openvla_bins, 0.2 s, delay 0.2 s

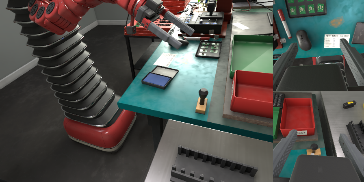R 129 -147 485, 78 62 -12, -55 58 -60, 80. L 249 -401 728, 13 77 63, -40 62 -68, 80. Camera 450, -13 -77 -62

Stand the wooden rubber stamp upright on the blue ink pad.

130 139 137 128 128 128 255 130 139 137 128 128 128 255
